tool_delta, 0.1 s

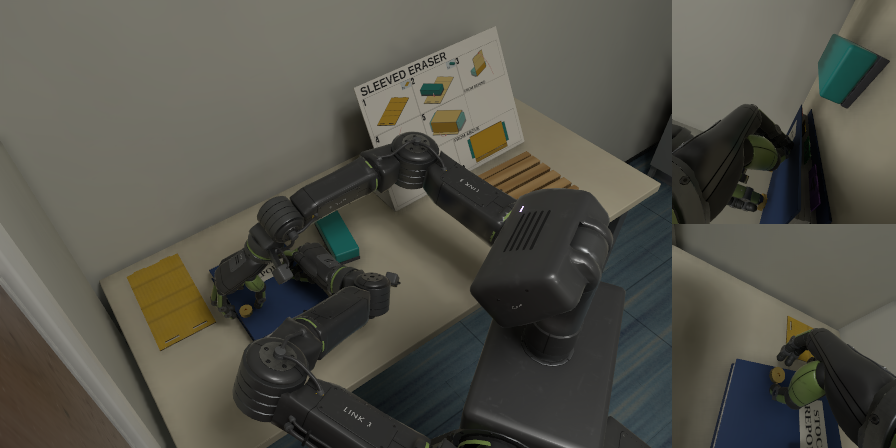R -243 895 652, 1 100 0, -97 0 -25, 36, tips 15 21 124, 24 72 125, 6 72 125, -10 40 66, -21 39 59. L -152 908 740, -69 70 19, 31 52 -80, 0, tips 12 -46 122, 21 -51 126, 4 -52 127, -12 -47 122, -28 -85 109. Base. Camera 1748, -5 72 69, 100 7 0

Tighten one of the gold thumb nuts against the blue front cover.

R499500505500500500493t501503500i500498500m500499499r500500500l500500500 L505506507498501501501t503499500i500508497m501504497r500500500 B500500500
